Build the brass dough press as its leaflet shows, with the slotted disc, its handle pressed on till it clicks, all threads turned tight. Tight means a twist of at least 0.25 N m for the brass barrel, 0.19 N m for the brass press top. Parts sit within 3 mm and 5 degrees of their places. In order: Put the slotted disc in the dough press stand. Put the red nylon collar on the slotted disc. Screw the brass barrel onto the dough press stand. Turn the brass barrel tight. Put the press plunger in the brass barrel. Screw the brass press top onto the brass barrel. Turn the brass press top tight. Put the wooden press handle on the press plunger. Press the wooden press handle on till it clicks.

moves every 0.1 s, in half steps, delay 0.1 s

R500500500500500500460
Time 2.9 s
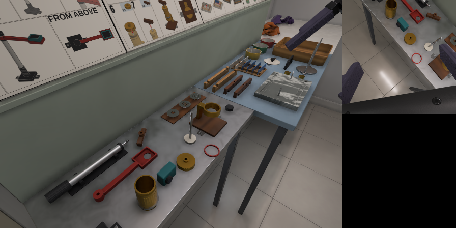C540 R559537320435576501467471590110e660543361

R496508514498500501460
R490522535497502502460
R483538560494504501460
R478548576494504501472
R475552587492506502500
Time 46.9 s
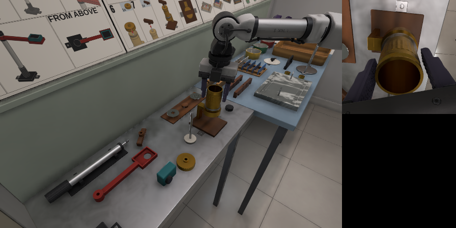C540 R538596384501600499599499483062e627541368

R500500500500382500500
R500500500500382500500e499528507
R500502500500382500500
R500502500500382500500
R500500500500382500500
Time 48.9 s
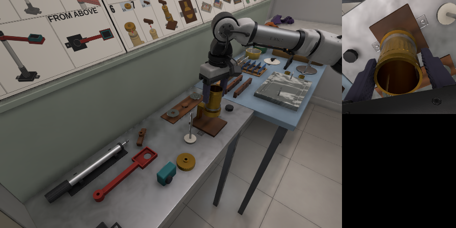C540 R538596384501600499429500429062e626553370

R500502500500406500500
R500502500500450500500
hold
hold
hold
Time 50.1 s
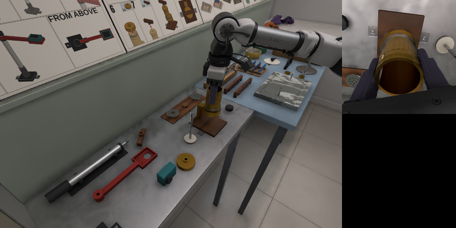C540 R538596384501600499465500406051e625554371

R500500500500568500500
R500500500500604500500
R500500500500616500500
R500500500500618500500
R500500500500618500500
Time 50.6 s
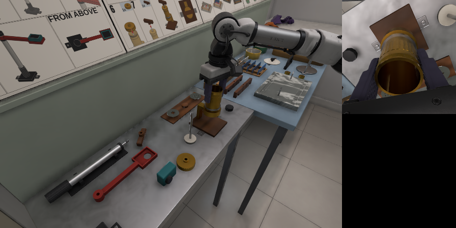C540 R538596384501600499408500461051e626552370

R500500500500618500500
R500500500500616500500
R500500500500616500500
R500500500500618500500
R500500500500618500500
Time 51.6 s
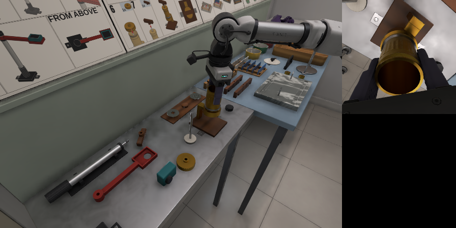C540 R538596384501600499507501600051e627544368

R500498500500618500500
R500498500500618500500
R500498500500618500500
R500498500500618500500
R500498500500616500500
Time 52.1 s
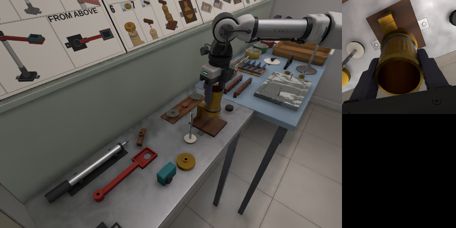C540 R538597384501600499589500545051e627538367

R500498500500616500500e498490497
R500498500500618500500e499508503
R500498500500618500500
R500498500500618500500e497498499
R498498501500618500500e498504501
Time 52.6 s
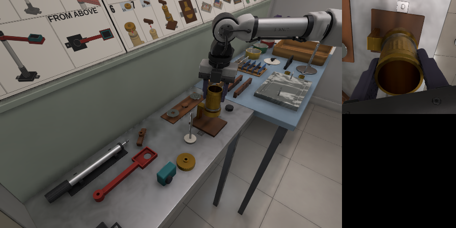C540 R538597384501600499585499448051e626536366

R498498501500618500500
R498498501500618500500
R498498501500594500500
R498498501500550500500
hold
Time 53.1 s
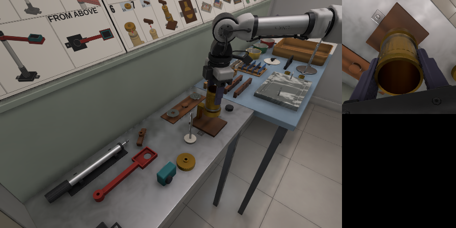C540 R538597384501600499519499402051e626534365

hold
hold
R498498501500498500511
hold
hold
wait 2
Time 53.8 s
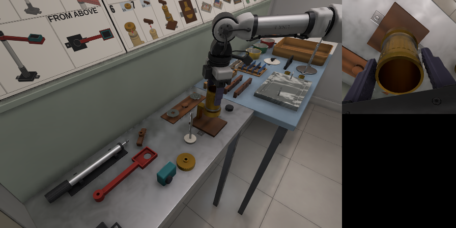C540 R538596384501600499518499402062e626534365

hold
R502500499500476500500
R502500499500434500500e505522509
R500502500500402500500
R498502501500390500500
R500500500500388500500
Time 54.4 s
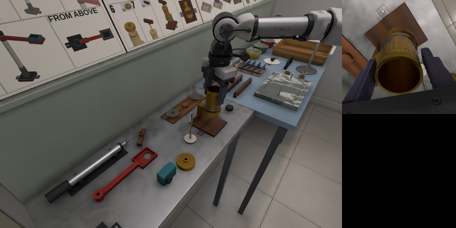C540 R538597384501600499562499421062e626538367

R500500500500386500500
R500500500500386500500
R500500500500386500500
R502500499500386500500
R500500500500386500500
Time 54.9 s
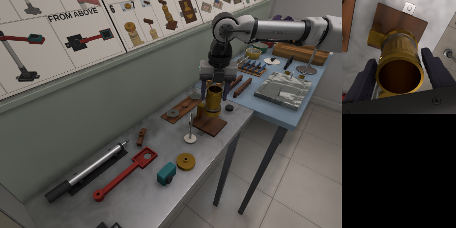C540 R538596384501600499600499508062e627543368

R500500500500388500500
R500500500500388500500
R500500500500386500500
R500502500500386500500
R500500500500386500500
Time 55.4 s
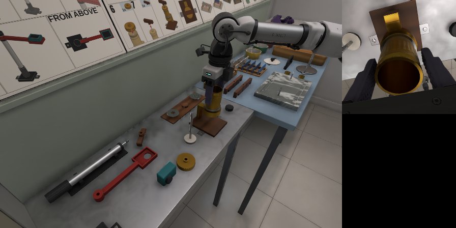C540 R538596384501600499548500588062e626547369

R500500500500388500500
R500500500500388500500
R500502500500386500500
R500500500500386500500
R500500500500386500500
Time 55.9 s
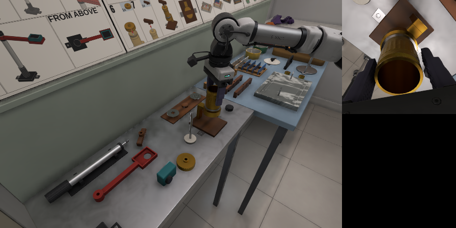C540 R538597384501600500453501588062e626551370

R500500500500388500500e499520503
R500500500500388500500
R500500500500386500500e499488498
R500500500499386498500
R500500500500388500500
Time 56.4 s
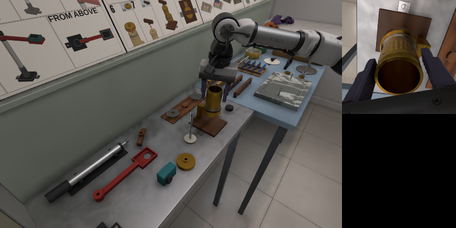C540 R538597384501600500400501509062e626551370

R499500498500388500500
R500500500500386500500
R500498500500386500500
R500500500500410500500
R500502500500452500500
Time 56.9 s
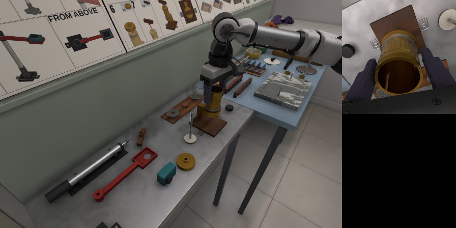C540 R538596384500600499436500423062e626554370

hold
hold
hold
R500500500500500500483
hold
hold
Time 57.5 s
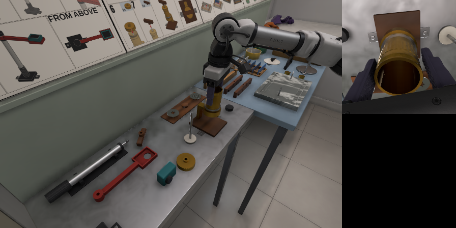C540 R538597384500600499446500416062e626554370

hold
R500500500
hold
R500500500500524500494
R500500500500566500500
R500500500500598500500
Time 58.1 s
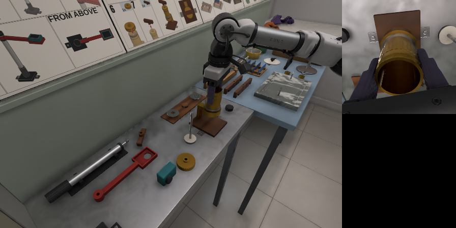C540 R538597384500600499438500422051e626554370

R500500500500610500500
R500500500500610500500
R500500500500610500500
R500500500500612500500
R500500500500612500500
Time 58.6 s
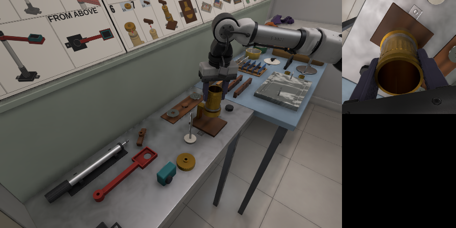C540 R538597384501600500400501505051e626550370

R500500500500612500500
R500500500500610500500
R500500500500612500500
R500498500500612500500
R500498500500612500500
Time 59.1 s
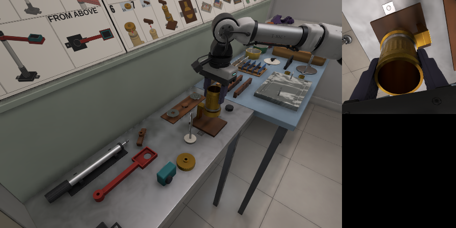C540 R538597384501600499448501585051e626546369

R500498500500610500500
R500498500500612500500
R500498500500614500500
R500500500500614500500
R500500500500614500500
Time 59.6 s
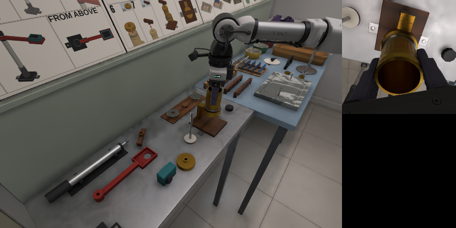C540 R538597384501600499539500592051e627541368

R502500499500594500504
R500498500500552500500
hold
hold
hold
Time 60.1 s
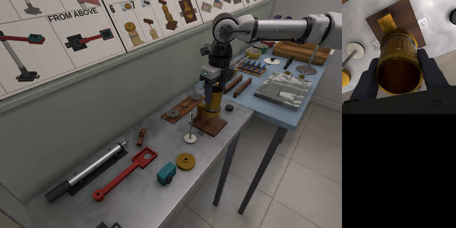C540 R538597384501600499579500561051e627539367

hold
R498498501500502500490
hold
R500498500500522500500
R500498500500558500500
R500498500500588500500
R500498500500604500500
R499498498502586499500
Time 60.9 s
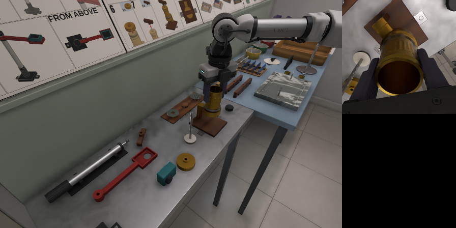C540 R538597384501600499597500525051e626536366

R499498498500546500500
hold
hold
R498498501500504500514
hold
hold
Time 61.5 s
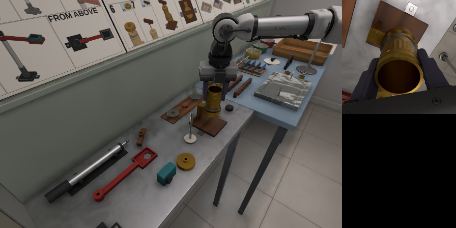C540 R538597384501600499600499497051e626535366

hold
hold
hold
hold
hold
R500474500e501516506
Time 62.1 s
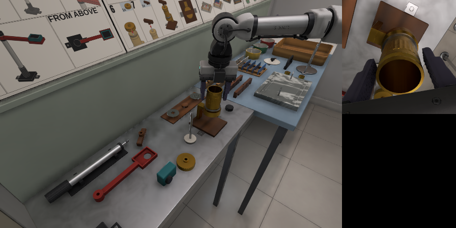C540 R538597384501600499600499496065e626534365

R499446498503500501500e502510503
R497430495508494502500
R493436488516488505500
R485452476524480505500e507488496
R480472468527476508500e507500501
